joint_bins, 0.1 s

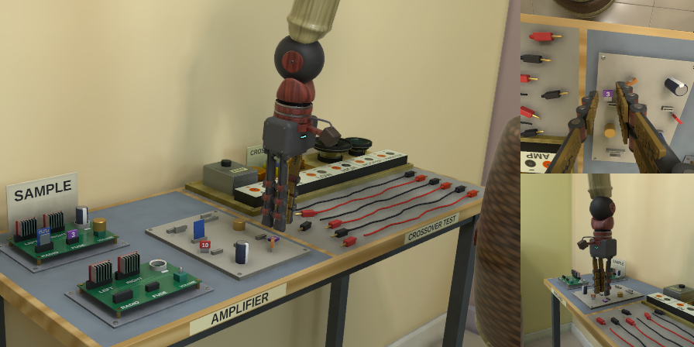R joints -1 36 23 107 -3 11 18, 534 3 60, 5 -1 -100, 25 97 0, 27. Torso joints 391. Camera 131 1127 509, 35 -89 -30, -92 -39 6

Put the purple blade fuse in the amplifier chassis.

128 129 128 127 127 127 128 52 128
